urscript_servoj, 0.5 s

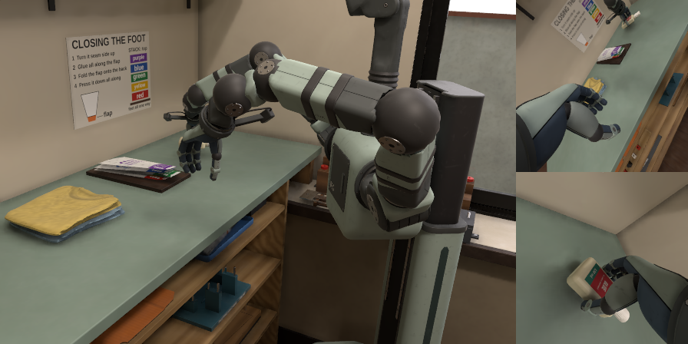R joints 139 17 -14 86 48 -25 39, 479 -542 844, -1 -9 -100, -4 -100 9, 53, tips 13 6 104, 18 72 106, 3 72 105, -10 72 102. L joints 160 44 48 110 37 -39 -56, 442 137 999, -2 -7 -100, -62 78 -5, 40, tips 13 -13 104, 18 -66 105, 3 -65 105, -11 -66 102. Torso joints 535. Base. Camera 445 1027 1331, -11 -93 -35, -99 10 4
servoj([2.4303, 0.2901, -0.2425, 1.4933, 0.8370, -0.4279, 0.6821]) # right
rq_move(86) # right
set_thumb([0.013, 0.006, 0.104]) # right
set_index([0.018, 0.072, 0.106]) # right
set_middle([0.003, 0.072, 0.105]) # right
set_ring([-0.010, 0.072, 0.102]) # right
servoj([2.7976, 0.7752, 0.8342, 1.9140, 0.6489, -0.6791, -0.9821]) # left
rq_move(130) # left
set_thumb([0.013, -0.013, 0.104]) # left
set_index([0.018, -0.066, 0.105]) # left
set_middle([0.003, -0.065, 0.105]) # left
set_ring([-0.011, -0.066, 0.102]) # left
set_torso([0.535])
set_base([0.000, 0.000, 0.0000])

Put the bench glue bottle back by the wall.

servoj([2.5166, 0.4432, -0.3651, 1.4836, 0.5448, -0.2336, 0.3131]) # right
rq_move(133) # right
set_thumb([0.013, 0.023, 0.103]) # right
set_index([0.018, 0.063, 0.105]) # right
set_middle([0.003, 0.068, 0.105]) # right
set_ring([-0.010, 0.070, 0.102]) # right
servoj([2.7965, 0.7748, 0.8338, 1.9133, 0.6485, -0.6788, -0.9827]) # left
set_index([0.018, -0.065, 0.105]) # left
set_middle([0.004, -0.065, 0.105]) # left
set_base([0.000, 0.000, 0.0002])
